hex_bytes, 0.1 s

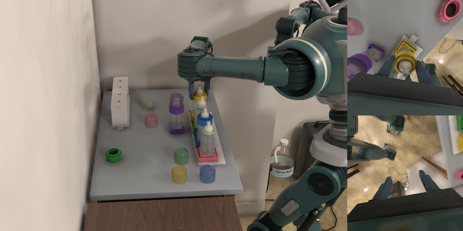R 400 770 1577, -1 100 0, -99 -1 17, 72. L 97 849 1600, 0 100 0, 90 0 44, 56. Base. Camera 962, 0 51 86, 100 0 0

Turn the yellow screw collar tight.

80080080080080080057A8048047ED800800800587800800800
